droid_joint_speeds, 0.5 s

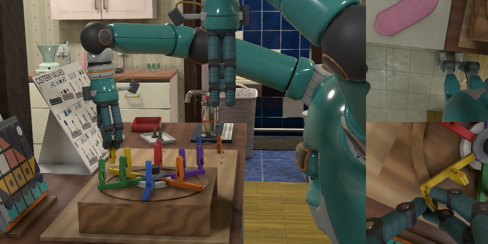R joints 133 38 -91 55 119 -96 -73, 594 -48 154, -9 5 -99, -48 87 9, 0, tips 0 -8 144, 12 11 147, -12 1 144. L joints 169 94 -97 108 -48 116 -35, 345 296 324, 0 0 -100, 0 -100 0, 126, tips 0 75 145, 12 -74 147, -12 -74 147. Torso joints 393. Base. Camera 353 1223 466, 6 -98 -20, -100 -6 -2

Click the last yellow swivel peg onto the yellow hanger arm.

[-0.02, 0.03, 0.02, 0.00, 0.04, 0.01, 0.06, 1.00, 0.000, 0.000, 0.000, 0.000, 0.000, 0.000, 0.000, 0.002, 0.001, 0.00, 0.00, 0.00, 0.00, 0.00, 0.00, 0.00, 0.00, 0.000, 0.000, 0.000, 0.000, 0.000, 0.000, 0.000, 0.000, 0.000, 0.000, 0.000, 0.000, 0.000]
